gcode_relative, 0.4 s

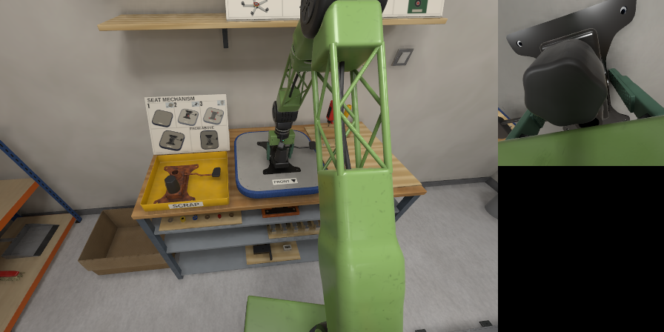R 784 140 881, 0 0 -100, -21 98 0, 96. Base. Camera 22 204 1535, 72 8 -69, 11 -99 0

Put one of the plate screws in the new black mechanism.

G91 G1 X0.3 Y0.6 Z15.5
